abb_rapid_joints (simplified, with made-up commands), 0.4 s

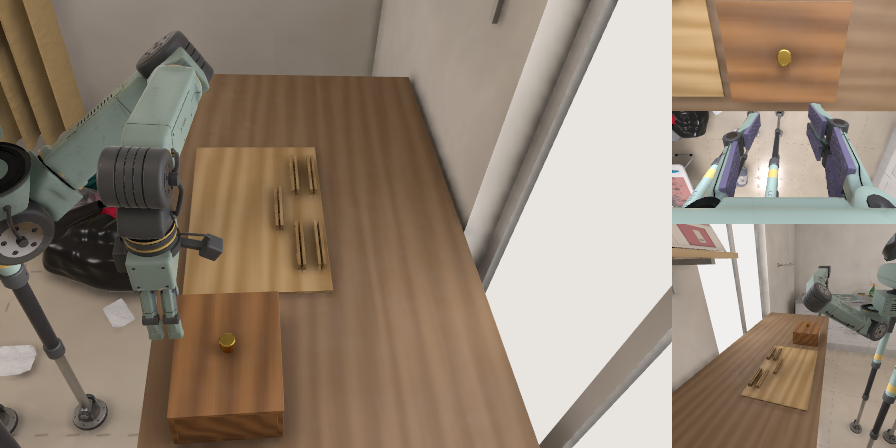R joints -37 116 59 121 52 99 -95, 495 -188 207, 1 0 -100, 0 -100 0, 60. Torso joints 580. Base. Camera 627 -675 887, 13 68 -72, 99 -10 8
MoveAbsJ [-37.2,116.5,59.4,121.4,51.8,98.8,-94.7], v10, fine, tool0;
g_MoveTo 60.3;
Set_torso [579.9];
Set_base [0.0,0.0,0.0];

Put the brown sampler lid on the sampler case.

MoveAbsJ [-36.3,115.1,57.9,122.9,51.3,99.9,-97.5], v40, fine, tool0;
Set_torso [580.7];
